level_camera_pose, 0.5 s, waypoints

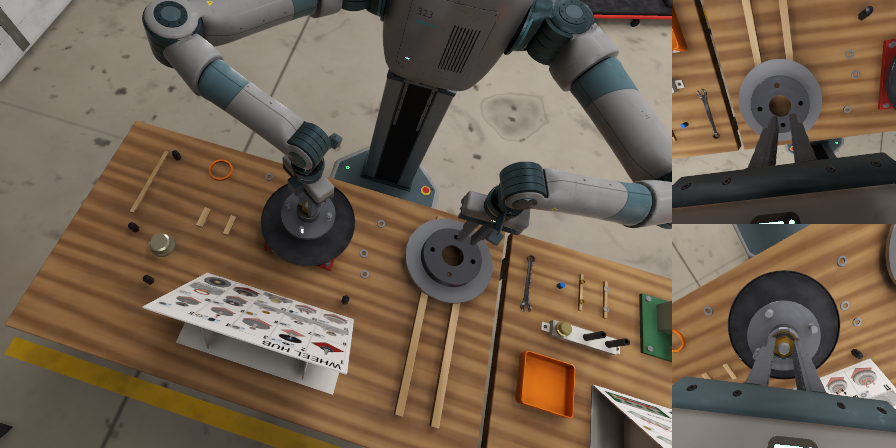R -16 880 427, 0 100 -1, 63 0 -77, 29. L 371 841 334, 0 100 0, -96 0 29, 20. Base. Camera 1044, 6 92 39, 100 -6 0
R496720357500600499563500423029 L593710333500600500404500529020 B500500500

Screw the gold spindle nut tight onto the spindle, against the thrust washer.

R496720357500600500513500401000
